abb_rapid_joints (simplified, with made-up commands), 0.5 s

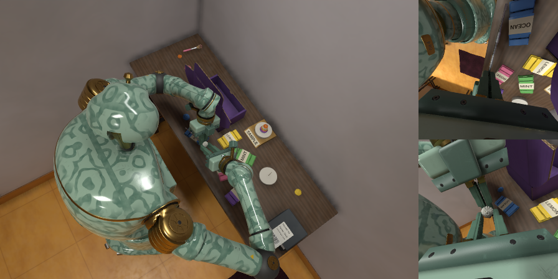R joints 68 51 -81 127 110 -40 -9, 352 -13 152, -9 87 -48, 95 -7 -31, 23. L joints 60 18 -54 118 129 -137 -131, 353 15 144, -21 -29 -94, 98 0 -21, 3. Torso joints 296. Base. Camera 62 -337 1200, 28 30 -91, 84 -53 8
T_ROB_R: MoveAbsJ [68.4,50.8,-80.9,126.8,110.2,-40.2,-8.7], v10, fine, tool0;
T_ROB_R: g_MoveTo 23.1;
T_ROB_L: MoveAbsJ [60.0,18.2,-54.5,117.6,129.1,-136.5,-131.1], v10, fine, tool0;
T_ROB_L: g_MoveTo 2.7;
Set_torso [295.8];
Set_base [0.0,0.0,0.0];

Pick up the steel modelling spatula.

T_ROB_R: MoveAbsJ [66.8,50.1,-78.8,126.1,111.1,-42.9,-15.3], v20, fine, tool0;
T_ROB_R: g_MoveTo 17.3;
T_ROB_L: MoveAbsJ [60.1,18.7,-54.6,118.5,128.9,-135.9,-130.8], v10, fine, tool0;
T_ROB_L: g_MoveTo 0.0;
